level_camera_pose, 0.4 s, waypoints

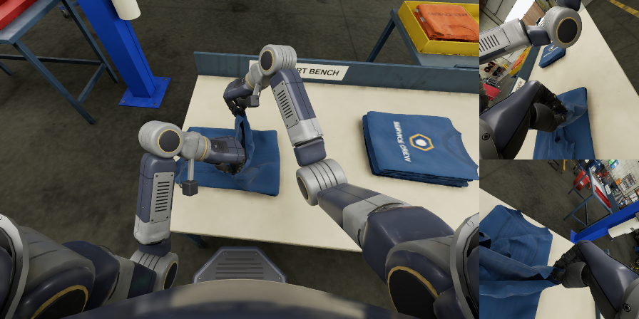R -4 517 476, 9 99 6, -94 7 34, 0, tips 15 41 125, 22 53 127, 2 52 125, -13 47 122, -27 49 109. L -17 518 263, 10 99 8, -96 12 -26, 0, tips 14 -37 125, 21 -52 126, 2 -50 126, -12 -47 122, -27 -49 110. Base. Head 0 60. Camera 685, 0 87 50, 100 0 0
R499629369509599506406507534000t500500500i500500500m500500500r500500500l500500500 L496629316510599508404512474000t500500500i500500500m500500500r500500500l500500500 B500500500 E500500

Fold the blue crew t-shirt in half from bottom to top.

R508629368509599506406507535000t505539478i497475488m502490495l500501500 L501629316511599508403512480000t506461479i498521490m503511494r500499500 B501499531 E500496
